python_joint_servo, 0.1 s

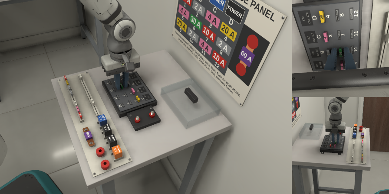R joints 15 37 110 0 33 94, 548 -132 38, 0 0 -100, -95 33 0, 15. Torso joints 485. Camera 153 -598 626, 51 46 -73, 70 -71 5
arm.servo_j([0.264, 0.641, 1.916, 0.001, 0.583, 1.638])
arm.gripper.move(0.015)
torso.move(0.485)

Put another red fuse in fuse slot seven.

arm.servo_j([0.264, 0.638, 1.915, 0.001, 0.587, 1.638])
